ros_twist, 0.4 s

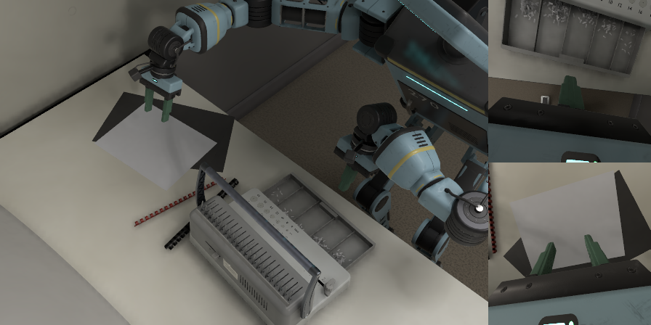R 600 -578 840, 32 4 -95, 10 -99 -1, 54. L 421 -58 818, 35 -3 -94, -8 -100 0, 0. Camera 1242 394 1988, -46 -45 -77, -70 71 0

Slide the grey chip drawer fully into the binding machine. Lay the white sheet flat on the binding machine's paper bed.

right_twist: {linear: {x: 0.059, y: 0.018, z: -0.119}, angular: {x: 0.00, y: 0.00, z: 0.04}}
right_gripper: {position: 0.054}
left_twist: {linear: {x: 0.027, y: -0.002, z: -0.132}, angular: {x: 0.00, y: 0.00, z: 0.00}}
left_gripper: {position: 0.000}
